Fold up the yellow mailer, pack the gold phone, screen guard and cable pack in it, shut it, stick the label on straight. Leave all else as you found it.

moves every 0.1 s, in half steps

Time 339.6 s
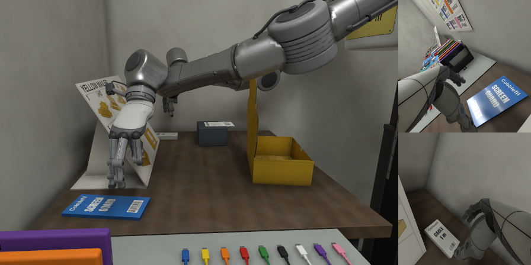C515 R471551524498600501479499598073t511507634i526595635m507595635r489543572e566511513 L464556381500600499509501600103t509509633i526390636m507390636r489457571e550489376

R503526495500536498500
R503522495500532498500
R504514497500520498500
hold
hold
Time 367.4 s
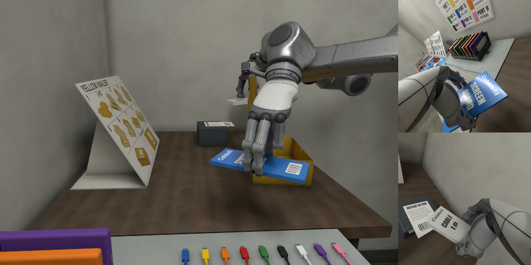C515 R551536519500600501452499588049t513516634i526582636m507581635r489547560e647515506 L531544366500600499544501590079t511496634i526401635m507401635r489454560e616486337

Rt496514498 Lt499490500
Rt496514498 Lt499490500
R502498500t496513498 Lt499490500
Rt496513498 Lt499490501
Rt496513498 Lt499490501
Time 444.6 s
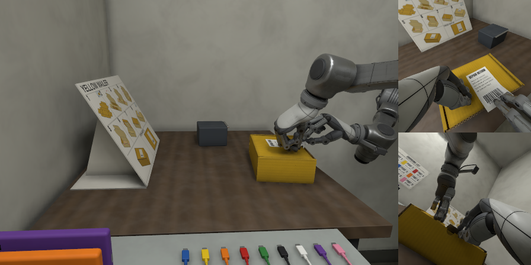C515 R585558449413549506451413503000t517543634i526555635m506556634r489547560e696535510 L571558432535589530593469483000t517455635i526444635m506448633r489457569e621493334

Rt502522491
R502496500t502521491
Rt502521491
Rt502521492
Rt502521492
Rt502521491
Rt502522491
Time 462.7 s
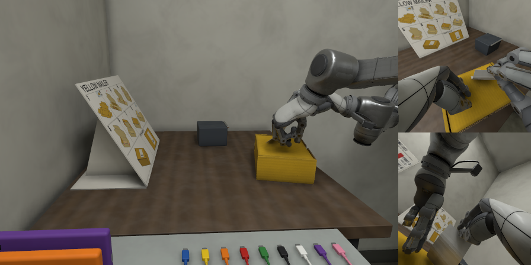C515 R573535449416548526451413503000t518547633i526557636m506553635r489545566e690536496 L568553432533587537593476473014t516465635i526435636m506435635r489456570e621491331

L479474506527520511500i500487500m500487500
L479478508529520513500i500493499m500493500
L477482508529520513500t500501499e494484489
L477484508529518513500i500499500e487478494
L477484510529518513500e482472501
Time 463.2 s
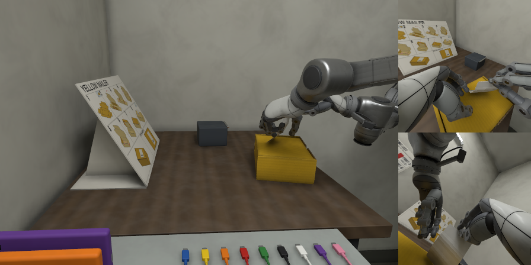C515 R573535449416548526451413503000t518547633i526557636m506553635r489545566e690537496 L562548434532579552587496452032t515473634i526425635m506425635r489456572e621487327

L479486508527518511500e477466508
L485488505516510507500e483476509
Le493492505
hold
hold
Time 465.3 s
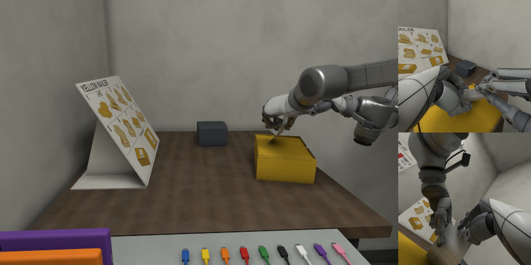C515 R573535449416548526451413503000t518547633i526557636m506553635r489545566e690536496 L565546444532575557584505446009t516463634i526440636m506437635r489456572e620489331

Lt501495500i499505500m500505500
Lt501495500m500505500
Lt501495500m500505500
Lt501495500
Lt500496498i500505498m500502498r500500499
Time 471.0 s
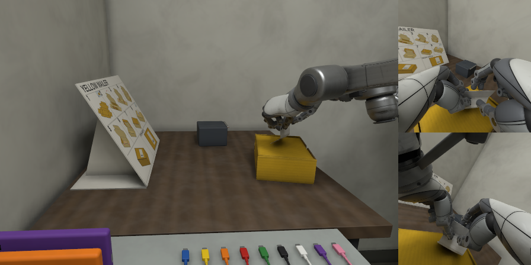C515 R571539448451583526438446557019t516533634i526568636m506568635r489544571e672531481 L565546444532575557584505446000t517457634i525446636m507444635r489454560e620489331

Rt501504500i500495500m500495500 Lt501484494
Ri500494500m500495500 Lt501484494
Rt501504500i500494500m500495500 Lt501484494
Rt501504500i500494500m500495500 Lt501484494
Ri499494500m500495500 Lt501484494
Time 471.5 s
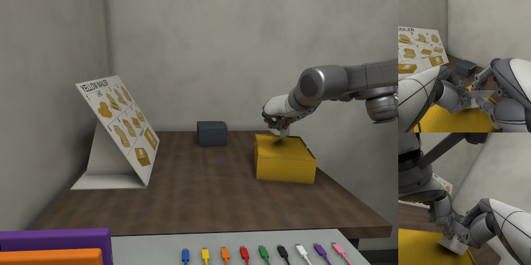C515 R571539448451583526438446557005t517538634i526559636m506560636r489544571e672531481 L565546444532575557584505446000t517457634i525446636m507444635r489454560e620489331

Rt501504501m500495500 Lt501484494
Lt501484494
Rt501504500 Lt501484494
Rt501505499i500496499m500498499 Lt501484494
Rt501512495i499492497m500494496r500500498 Lt501484494
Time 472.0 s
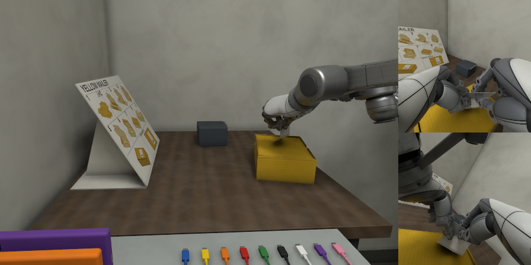C515 R571539448451583526438446557000t517542635i526556636m506556636r489544571e672531481 L565546444532575557584505446000t517457634i525446636m507444635r489454560e620489331

Rt502519492i497489495m499490494r500500497 Lt501484494
Rt502522490i497489495m499490494r500500497 Lt501484494
Rt502522491i497490496r500500497 Lt501484494
Rt502521492r500500497 Lt501484494
Rt502521492r500500497 Lt501484494
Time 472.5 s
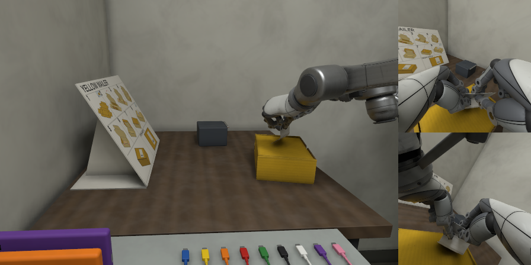C515 R571539448451583526438446557000t517543634i526554635m506555635r489544567e672531481 L565546444532575557584505446000t517457634i525446636m507444635r489454560e620489331

Rt502521492r500500497 Lt501484494
Rt502521492r500501497 Lt501484494
Rt502521492m499491496r500501497 Lt501484494
Rt502521492r500501497 Lt501484494
Rt502521491 Lt501484494
Rt502521491m500491495r500501498 Lt501484494
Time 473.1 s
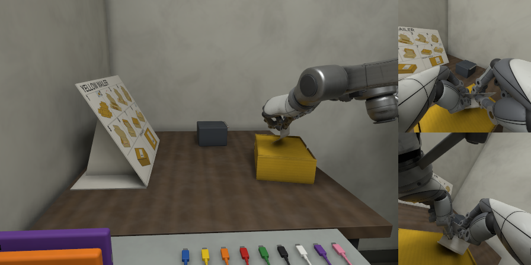C515 R571539448451583526438446557000t517543634i526554636m505555635r489545561e672531481 L565546444532575557584505446000t517457634i525446636m507444635r489454560e620489331

Rt502521491i496489495 Lt501484494
Rt502521491r500501499 Lt501484494
Rt502521491 Lt500492497i499505498m500502499
Rt502521491 Lt500499500i500501500m500501500
Rt502521492 Lt500501500i500499500m500499500
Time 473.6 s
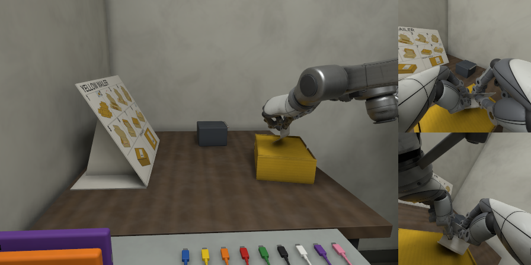C515 R571539448451583526438446557000t517543634i525554635m506555635r489546560e672531481 L565546444532575557584505446000t517457634i526445636m507444635r489454560e620489331

Rt502521492
Rt501521492 Lt500501500i499499500m500498500
Rt501521492 Lt500502500i500499500
Rt501521491 Lt499506500i500495500m500495500
Rt501521491 Lt498511500i500486501m500492500r500502505
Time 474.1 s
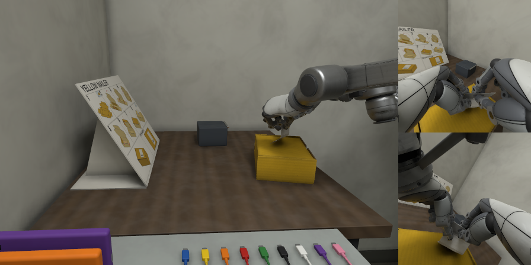C515 R571539448451583526438446557000t517543634i525554635m506555635r489546560e672531481 L565546444532575557584505446003t517460634i525442636m507440635r489454560e620489331

Rt501521491 Lt498515500i500487500m500490500r500503507
Rt501521492 Lt498514500i500491499r500503507
Rt501521492 Lt498512500r500501506
Rt501521491 Lr500500504
R503498504500500500500t501521491i498490496 Lr500500503
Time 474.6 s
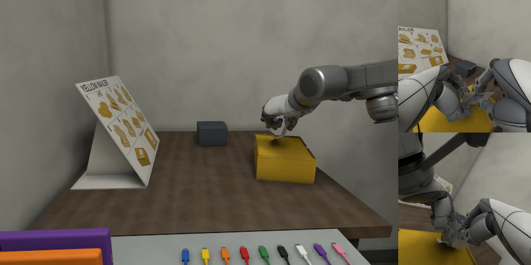C515 R571539448451583525438446557000t517543634i525553635m506555635r489546560e672531481 L565546444532575557584505446026t515473633i525430635m507431635r489457570e620489331

Rt501521491
Rt501521491 Lt499504501m499499500r500500501
Rt501521492 Lt499503501
Rt501521492 L502498498t500502501
Rt501521492 L499498492t500501501
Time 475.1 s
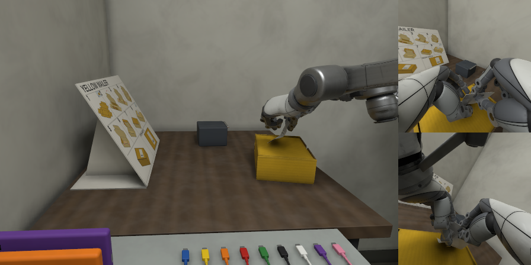C515 R571539448451583525438446557000t517542634i526553635m506555635r489546560e672531481 L564546444532575557584505446027t515474634i525430635m506430635r489457571e620489331

Rt501521491 L493498485t500500501
Rt501522491 L488498478
Rt501522491 L482498469500500502500
Rt501522491 L478496457t500503500
Rt501522491 L478498459t500496499i500501500m500501500e485462486
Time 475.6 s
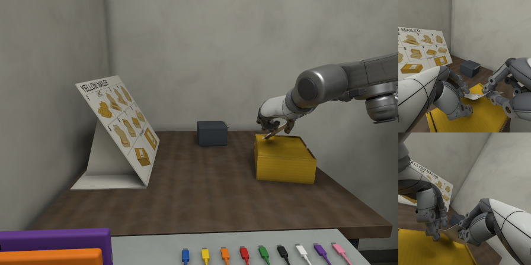C515 R571539448451583525438446557000t517543634i527553635m506554635r489546560e672531481 L560546436531575558585506447027t515473635i525430635m506430635r489457571e619485328

Rt502521492i496490496m500491495 L491494485t501488497i500503499m500504499r500499498
Rt502521492 Lt502483496i499506499m500506498r500500497
Rt502521492 Lt500501500i500499500m500499500r500500501
Rt502521491 Lt499506502
Rt502521491 Lr500500502
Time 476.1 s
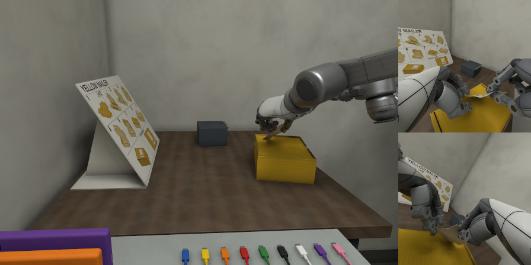C515 R571539448451583526438446557000t517543634i526554636m507554635r489546560e672531481 L559546435532575558584506447020t516467634i525431635m506431635r489457571e617481327

Rt502521491 L504496499498500500500t500502501i500500501m500500501
R500494502t502521491 L500494490492496499500t501497500i500503500m500504500
R498488502t502521492 L496492480483492497500t501495500i500504500m500504500
R498482502t502521492 L495492483475490496500t501495500i500505500m500505500
R496480503500500502500t502521491 L494490491469488498500t501496500i500504500m500504500
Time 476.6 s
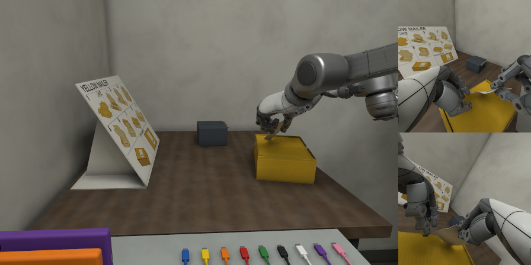C515 R570537448451583526438446557000t517543634i526554636m507554635r489546560e672531481 L558545431530582548587496452012t516463634i525435635m506435635r489457571e617480326

R496488503507494507500t502521491 L496492499467486498500t501496500i500505500m500504500
R495498505514490512500t502521491 L496494503469486498500t501496500i500505500m500505500
R495502505519488513500t502521492 L497494505469488496500i500505500
R494502503519486515500t502521491 L497494505467488496500t501496500i500505500m500504500
R496502503519486515500t502521491 L497496505467486498500i500505500m500505500
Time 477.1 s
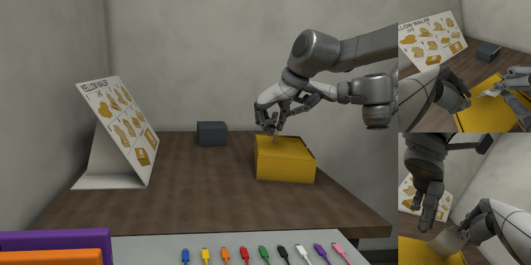C515 R568536449439573532440432542000t517543634i526554636m507554635r489546560e670531487 L555544430529592526592481467000t517458634i525442636m506442635r489457571e613477333

R496502503519486515500t502521491 L497496507467486498500t501496500i500504500
R496502503519486515500t502521492 L497496505467488496500t500500499i500501500m501500500
R495504505519488515500t502521492 L497496507467488496500t500495499i499504499m500502499r500500499
R495504505519488513500t502521492 L497496507467486496500t501489496i498507497m500505497r500500497e471472564
R495504505519486513500t503521491 L497496507469488498500t502483494i498509496m499508496r500500497
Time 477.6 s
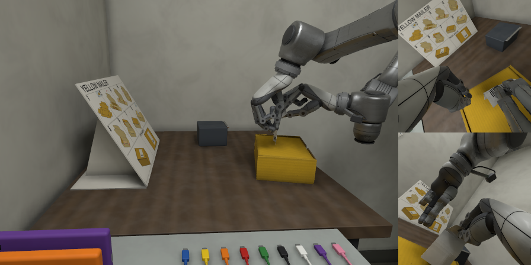C515 R566537449426557536447418521000t517543634i526554636m507554635r489546560e669530496 L554543430530595502595470487000t518455634i525445635m507446634r489457570e605472346

R494502503519486515500t503521491 L499496504480494500500t501487495i498507497m500505497r500500497
R494502503517488513500t503521491 L503498504492498499500t500497499i500503499m500499500r500500497
R498500500510492508500t503521492 Lt500499500i500502500r500500497
Rt503521492 Li500502499r500500497
Rt503521492 Lr500499498
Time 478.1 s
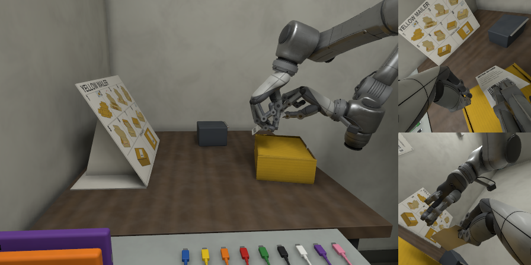C515 R564537450419547535452412509000t517543634i526554636m507554635r489546560e667528502 L554543430531595497595469490000t518455634i526445636m507445634r489456565e604470351

R502498502t503521492 Li499502499m500501500
R504500501t503521491 Lr500499500
R514512499502502500500t503521491e500500498
R524522498504504499500t503521491 L502496500i499503499r500500501
R530524497502504500500t503521492 Lt500497499
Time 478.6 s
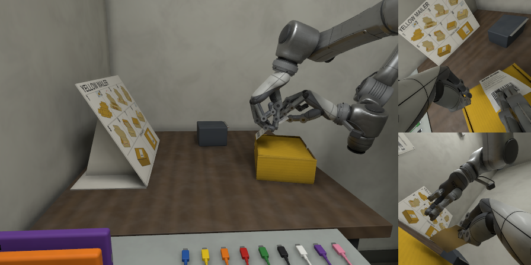C515 R567540450420547538452413508000t517543634i526554636m507554635r489546560e667528501 L554543431531595497595469490000t518455634i526444636m507445634r489455565e604470351

R531524494t503521492 Lt500497499
R528520495t503521492i497490496 Lt500497499i499503499
R520516496t503521492
R516516499t503521492
R516518499t503521492
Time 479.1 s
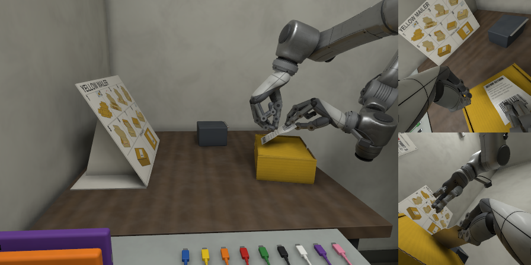C515 R573545449420547538452413508000t517543634i527554636m507554635r489546560e672530500 L554543430531595497595469490000t518455634i526444636m507445634r489456565e604470351

R516522497t503521492
R516524497
R514522497 Lt500497499
R512522498 Lt500497499
R508520501 Lt500497499
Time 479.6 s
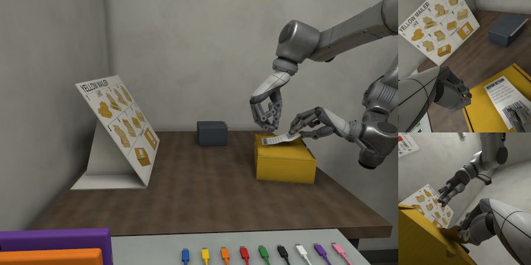C515 R576552448420547538452412508000t517543634i527554636m507554635r489546560e674532499 L554543430531595497595469490000t518455634i526444636m507445634r489456565e604470351

R504514501 Lt500497499
Lt500497499
R502500500 Lt500497499
Lt500497499
Lt500497499
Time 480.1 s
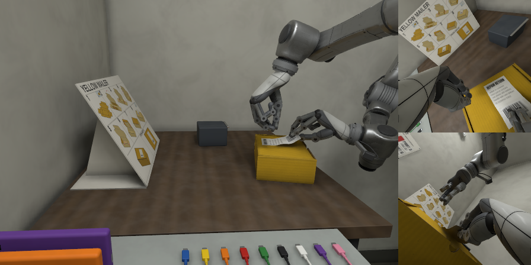C515 R576554448420547538452413508000t517543634i527554636m507554635r489546560e675532498 L554543430531595497595469490000t518455634i526444636m507445634r489456565e604470351

L505500503t500497499
L509506517t500497499
L516514534t500497499
R502498502 L526524552t500497499
L532530561t500497499
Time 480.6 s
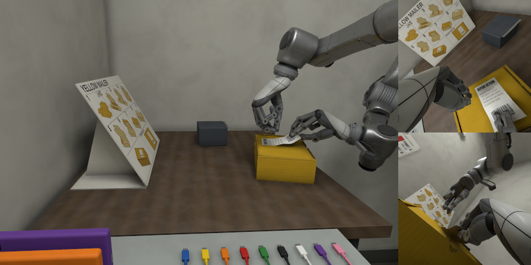C515 R576554448420547538452413509000t517543634i527554636m507554635r489546560e675532498 L557547439531595497595469490000t518455634i526444636m507445634r489456565e604473356

L531530557t500497499
L527528546t500497499
L523526534t500497499e504514534
L517520523t500497499
L510520512t500497499
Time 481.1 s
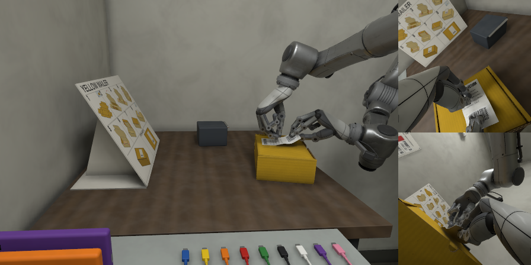C515 R577554448420547538452413509000t517543634i527554636m507554635r489546560e675532498 L563555449531595497595469490000t518455634i526444636m507445634r489456565e605478367

L507524503t500497499
L504520499t500497499
L502512498t500497499
L502510498t501491497i499505498m500503499
L500508498t501485494i498507497m499506497r500499499
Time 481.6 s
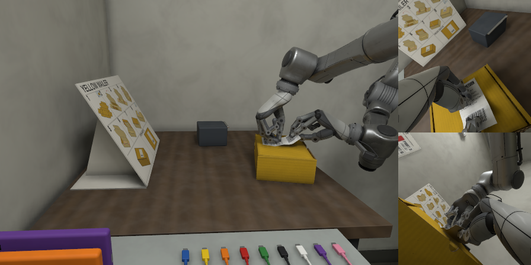C515 R576554448420547538452413509000t517543635i526553635m507555635r489546560e675532498 L563558450531595497595469490000t518456634i526447635m507447634r489456565e606480368

L490508500t502483494i498507497r500499497
L480506504t502483493
L474504505t501484494r500499497
L472504503t502484494r500499498
L482504501t502484494
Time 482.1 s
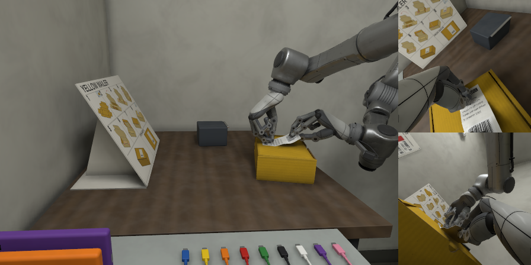C515 R577554448420547538452413509000t517543634i527554636m507554635r489546560e675532498 L557558451531595497594469490000t518455634i525448634m506448633r489454561e605480372

L492502499t502483494
L504492497t502483494r500500499
L513484495t502483494
L527484493t501485494
Rt505521491i497491496 L539492491t501485494m500504498
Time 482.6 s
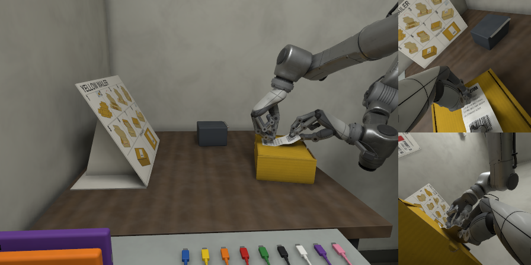C515 R576554448420547538452413509000t517543634i527554636m507554635r489546560e675532498 L560556450530595497595469490000t518453634i526445635m506448633r489454560e605479369

L535504493t501494498i498504499m500501500r500499498e502502487
L522512496t500500499i499501499m501498501r500499500
L512512498i499502499r500501502
L506512499i500502499r500502504
Lt501492498i499505499m500503499r500502504
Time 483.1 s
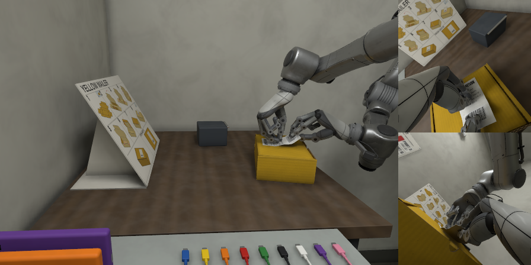C515 R576554448421547538452413509000t517543634i527554635m507555635r489546560e675532498 L563558449530595497595470490000t518456634i526446635m507446634r489455562e606480367

Lt503485495i498507498m499505498r500500502
Lt503484494i498507497m499506497r500499499
Lt503484494r500499498
Rt504516494i497494498m499493497 Lt501484494i498508497r500499498
R502496500t501506498i499498499m499498499 Lt501484494
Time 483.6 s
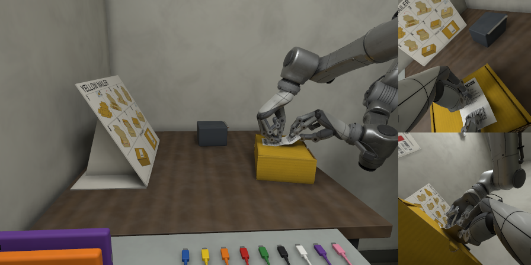C515 R576554448421547538452413508000t517543634i527554636m507555635r489546560e675532498 L563557449530595497595470490000t518454634i526446635m506449633r489454561e606480367

Rt500499500i501500500m500501500 Lt501484494r500500499
R502494500i501501500 L508510501t501484494i497507497r500500499
R502492500t500499500i500501500 Lt501484494
R502492500500500498500i500502500m500501500 Lt501484494m500504498
R504492501499500496500t500499499i500504500m500503500 Lt501484494
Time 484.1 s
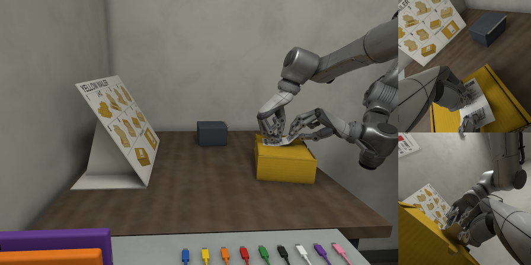C515 R576553448421548538451413509001t517539635i527555635m507556635r489546560e675532498 L563558449530595497595470490000t518454634i525446635m506449633r489453560e606480367

R508492501499500492500t499495499i500509500m500508500r500499503 Lt501484494
R510492498498500488500t499493499i500511500m500510500r500498506 Lt501485494
R513492495497500482500t499494499i499508500r500498508 Lt501485494i498506497m500503498
R517490495496500478500r500498507e511504504 Lt501485494
R523490494496500476500i499501500r500499505 Lt502484494i498506498m499504498
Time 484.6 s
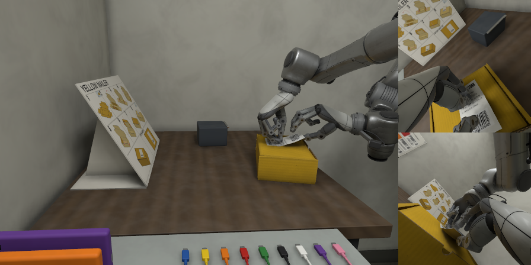C515 R579552448429561536439422511021t515530634i526566635m507566635r489543569e677532500 L564558449531595497595469490000t518455634i525447634m507449633r489453560e606480367

R528492495495500474500t500501499 Lt502483494
R530490495495500472500 Lt502483494i499506498
R534488496495500472500t500501499r500500501 Lt502484494m500502498
R550484507496500478500t500501500 Lt501486495i499504498m500501499r500500501
R562482525497500484500 Lt501486495
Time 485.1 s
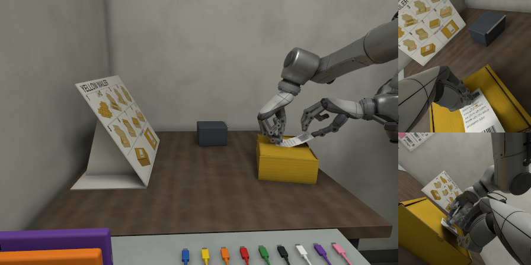C515 R590550448445576533423438514019t516532633i526566635m507567635r489543571e685535500 L564558449530595497595469490000t518455634i526448635m506449633r489453561e606480367

R557480557498500490500t500502501e542502551 Lt502485494i498505498m500503499
R542478582499502494500t500502501e537494570 Lt502484494
R530480584499502494500t500502501e533488569 Lt501488496i498505498m500502499r500500499
R521482571t500502500e527486560 Lt501497499i500499500m500498501r500499498
R512490543 Lt500498499r500501501
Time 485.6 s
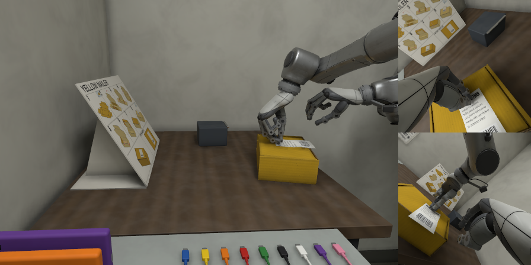C515 R599545468449580532420442515016t516534634i526566635m507567635r489543571e696533517 L564558450530595497595469490000t517456635i525447635m506448634r489453560e606480367

R505496513502500500500 Li501498500r500502504
Lt501497498r500502505
hold
hold
Li501498501
R502500498
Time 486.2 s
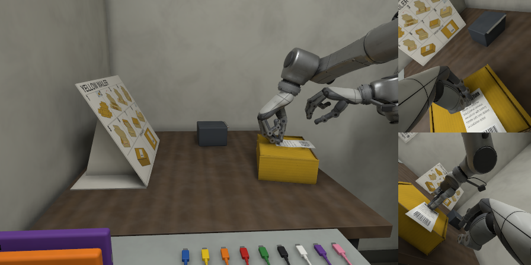C515 R599545468449580533419443514016t516535634i526566635m507567635r489543571e696533518 L564558449530595497595469490000t517456634i526447634m506448634r489455565e606480367

Lt501497499i501497501
hold
Lt500498499
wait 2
L500504498
L496506499
L490504500i501496502
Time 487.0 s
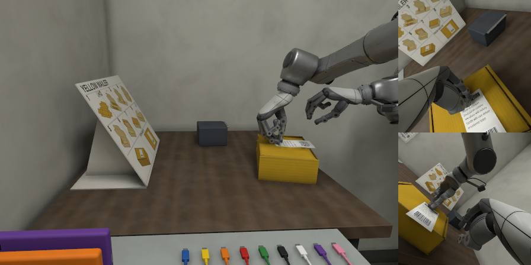C515 R599545468449580533419443514016t516535634i526566635m507567635r489543571e696533518 L563558450531595497595469490000t517457634i525448633m506447634r489455565e606480368

L488504500
L486504501
L486502501t501497499i502494502
hold
hold
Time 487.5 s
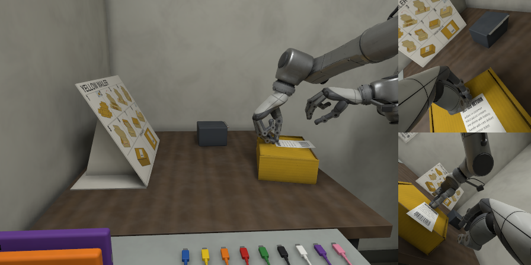C515 R599545468449580533419443514016t516535634i526566635m507567635r489543571e696533518 L560558450531595497595469490000t517458634i525449633m506447634r489455565e606480370

Li502494502
Lt500498499
R502502498500500502500t500498500i500502500m500502500
R503510483498496511500t499497500i500503500m500503500 L499492496
R506520468494490521500 L501482492502500500500
R511526459493486526500 L501480484514500497500
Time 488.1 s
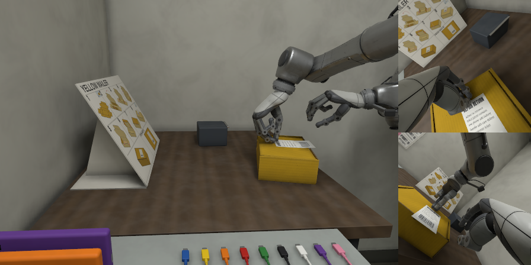C515 R599546465444577530422438513020t516533634i526569635m507569635r489543571e698533518 L560557450531595497595469490000t517457633i527444635m506447634r489455565e605479368

R510528457493484528500 L504484475526500495500t501493497i499503499m500503498
R508530454493484530500 L507488470531500494500t503487495i498507498m500506497r500500499
R504532455493486530500 L506490468533500494500t503487495i498508498r500499497
R498536456495486527500e470500493 L506492466533500492500t501496499i499503499m500502499
R494538458496486525500 L508494466533502492500t500502501i499500500m500499501r500499497e522510431
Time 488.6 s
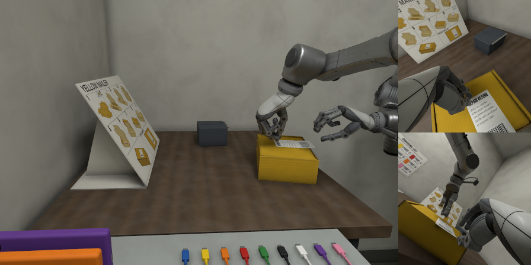C515 R600555452421559516442419508022t515532634i526569635m507570635r489543571e696533518 L561554443535591523593468481000t518454632i527446635m507448634r489454563e610483349

R490536467498488521500 L507498462533500494500r500500499e526510430
R485530476499492516500 L511500459531500494500r500501502
R476516490 L513506459522500496500
R469504500 L512512463512500498500r500501503
R472500505 L509516480506500499500
